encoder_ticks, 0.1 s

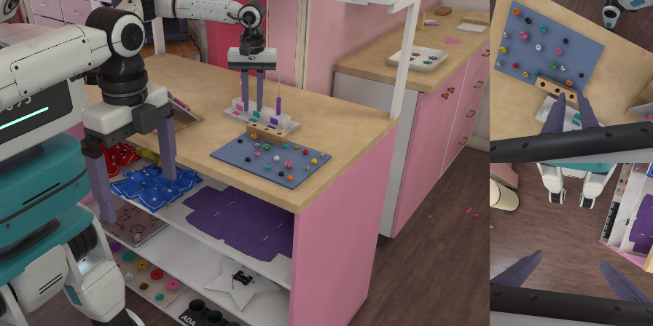R joints 113 7 -87 93 -67 94 -93, 371 37 235, 0 0 -100, 0 100 0, 128. L joints 71 119 -76 99 -82 86 -81, 202 640 112, 0 1 -100, -88 -47 0, 25. Torso joints 378. Base. Camera 853 -380 665, -47 71 -52, 84 55 -1
3332,2130,1055,3101,1285,3122,987,128,2854,3401,1182,3175,1117,3023,1129,25,378,0,0,2048

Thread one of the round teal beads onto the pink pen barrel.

3331,2130,1056,3101,1285,3122,987,128,2838,3352,1184,3224,1105,2997,1223,25,378,0,0,2048
